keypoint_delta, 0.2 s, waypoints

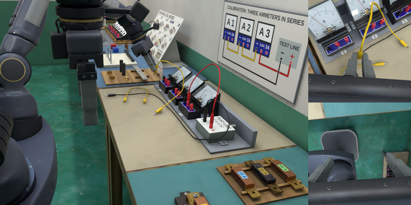R -105 196 441, 0 100 0, 28 0 -96, 110. L 9 351 1150, 48 87 -9, -26 4 -96, 10. Base. Camera 479, 1 40 91, 100 -3 0

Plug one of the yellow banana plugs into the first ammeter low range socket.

R500500501500500499500500499 L501520544538474499532476482 B500500500
